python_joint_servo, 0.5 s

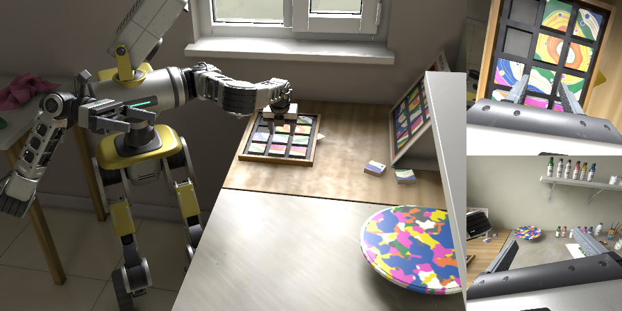R joints 64 31 -24 130 -122 68 9, 432 -43 401, 65 76 -7, 74 -60 31, 110. L joints 105 -1 104 140 87 51 12, 96 471 55, -28 18 -94, 54 84 0, 60. Torso joints 288. Base. Camera 1419 -150 946, -79 26 -56, 35 94 -6
right.servo_j([1.110, 0.547, -0.418, 2.274, -2.121, 1.188, 0.154])
right.gripper.move(0.110)
left.servo_j([1.826, -0.019, 1.823, 2.447, 1.521, 0.883, 0.207])
left.gripper.move(0.060)
torso.move(0.288)
base.move(0.000, 0.000, 0.000)

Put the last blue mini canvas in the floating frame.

left.servo_j([1.805, 0.041, 1.742, 2.112, 1.268, 1.108, 0.792])
left.gripper.move(0.076)
